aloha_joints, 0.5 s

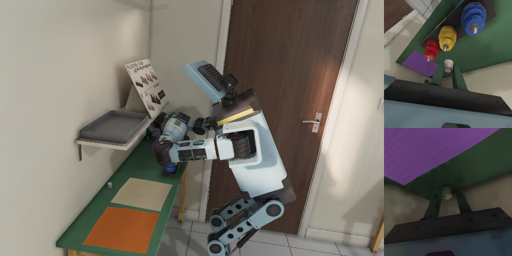R joints 76 36 -17 52 33 -63 8, 696 -546 24, 52 -16 -84, 30 96 0, 37. L joints 103 4 -78 108 56 -85 46, 424 -135 166, 29 -39 -87, 80 60 -1, 21. Torso joints 371. Base. Camera 162 1384 804, 10 -94 -33, -99 -13 9
[1.797, 0.064, -1.353, 1.887, 0.984, -1.487, 0.798, 0.19, 1.319, 0.628, -0.295, 0.908, 0.574, -1.102, 0.137, 0.34, 0.371, 0.000, 0.000, 0.000]

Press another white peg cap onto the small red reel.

[1.748, 0.048, -1.399, 1.874, 0.930, -1.438, 0.781, 0.01, 1.318, 0.628, -0.294, 0.909, 0.575, -1.102, 0.137, 0.34, 0.371, 0.000, 0.000, 0.000]
